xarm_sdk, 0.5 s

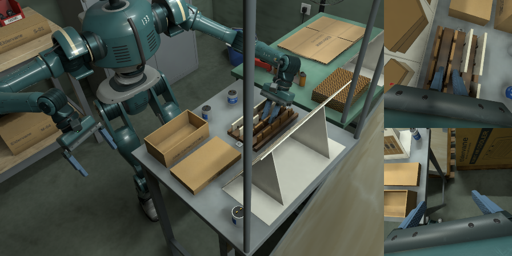R 435 -334 181, 48 17 -86, 31 -95 -1, 110. L 551 263 46, 5 -49 -87, -100 -9 0, 22. Base. Camera 1169 -436 890, -63 37 -69, 59 80 -11
right.set_servo_cartesian([435.4, -334.1, 181.4, -179.4, -30.4, 18.0])
right.set_gripper_position(850)
left.set_servo_cartesian([551.1, 262.9, 46.2, -179.9, -29.2, -84.6])
left.set_gripper_position(167)
base.move(0.0, 0.0, 0.0)

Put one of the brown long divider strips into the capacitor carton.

right.set_servo_cartesian([435.4, -334.1, 181.1, -179.4, -30.4, 18.0])
left.set_servo_cartesian([551.1, 262.7, 46.2, -179.9, -29.2, -84.1])
left.set_gripper_position(0)
base.move(0.0, 0.1, 0.0)
